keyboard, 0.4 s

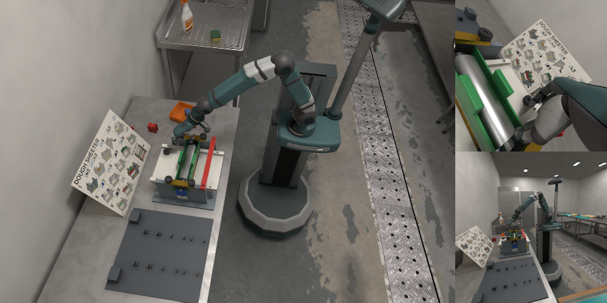R -183 1116 877, 0 100 2, -98 1 -20, 29, tips 16 16 124, 15 77 125, 6 44 74. Base. Camera 1305, 2 80 59, 100 -2 0

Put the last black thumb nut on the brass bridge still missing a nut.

> a72 f7 s4 e1 x1
